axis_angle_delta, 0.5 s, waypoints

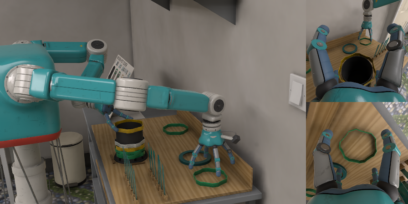R 583 -413 890, 1 0 -100, -98 19 -1, 126, tips 0 -72 123, 72 0 123, 0 72 124, -72 0 123. L 377 -118 1024, 72 -67 -17, -40 -60 69, 126, tips 0 81 117, 78 0 119, 0 -85 116, -85 0 115. Base. Camera -1 -1533 1492, 31 91 -29, 94 -34 -4

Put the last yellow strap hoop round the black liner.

right position: 0.0 -0.1 0.1; thumb: 0.0 0.0 0.0; index: 0.1 0.0 -0.1; middle: 0.0 0.0 0.0; ring: 0.0 0.0 0.1
left position: 0.0 0.0 -4.2; thumb: 0.0 0.0 0.0; index: 0.0 0.0 0.0; middle: 0.0 0.5 0.3; ring: 0.5 0.0 0.3
base: 0.0 0.0 0.0
